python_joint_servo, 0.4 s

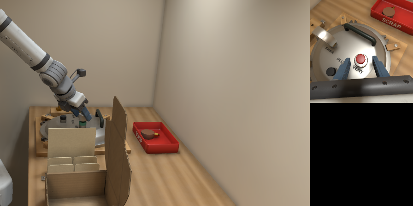R joints 12 -11 145 56 23 99, 438 -9 113, 58 20 -79, 34 -94 1, 52. Torso joints 345. Camera -118 -1182 615, 57 76 -31, 82 -57 11
arm.servo_j([0.215, -0.199, 2.523, 0.981, 0.396, 1.731])
arm.gripper.move(0.052)
torso.move(0.345)

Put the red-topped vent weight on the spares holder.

arm.servo_j([0.220, -0.198, 2.524, 0.992, 0.402, 1.719])
arm.gripper.move(0.009)
